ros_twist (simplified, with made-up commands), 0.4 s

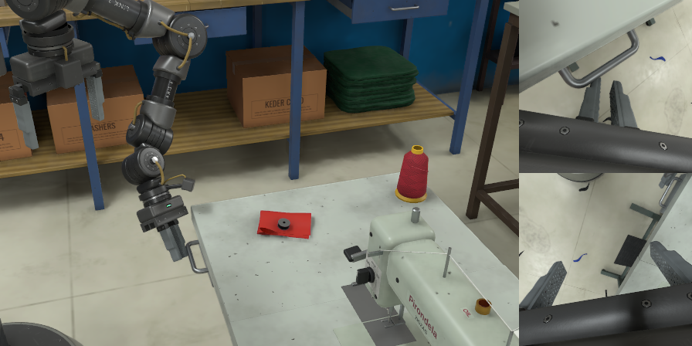R 449 86 453, 0 0 -100, 0 100 0, 110. L 401 333 25, 60 -13 -79, 17 -94 29, 14. Camera 1220 -379 885, -55 66 -52, 77 64 0

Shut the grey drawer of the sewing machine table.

right_twist: {linear: {x: 0.000, y: 0.000, z: 0.000}, angular: {x: 0.00, y: 0.00, z: 0.00}}
right_gripper: {position: 0.110}
left_twist: {linear: {x: -0.051, y: -0.071, z: 0.078}, angular: {x: 0.04, y: -0.01, z: 0.01}}
left_gripper: {position: 0.060}
